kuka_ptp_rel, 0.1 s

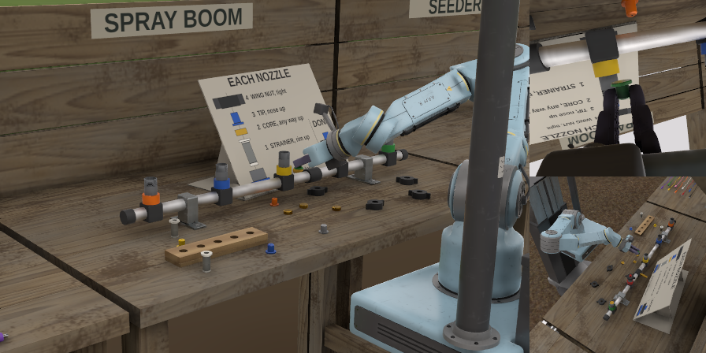R joints 67 64 85 140 46 -53 109, 541 4 926, 83 28 -48, -32 95 1, 12. Torso joints 449. Base. Camera -745 1193 1375, 74 -62 -27, -64 -77 1

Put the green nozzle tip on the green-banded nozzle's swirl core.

PTP_REL {A1 2.34, A2 -1.51, A3 0.58, A4 -1.29, A5 1.31, A6 1.45, A7 -0.54}
GRIP(7.1)
